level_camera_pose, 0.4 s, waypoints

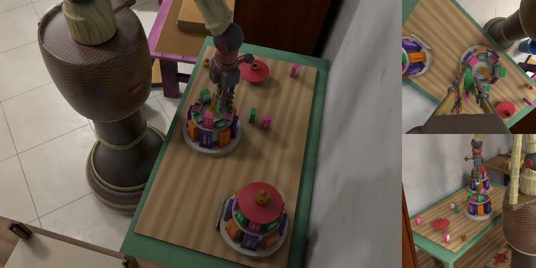R 73 949 746, 0 100 1, -48 -1 88, 19. Base. Camera 1986, 0 84 54, 100 0 0
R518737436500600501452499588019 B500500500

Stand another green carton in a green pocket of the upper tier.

R518745437498600501453499588017
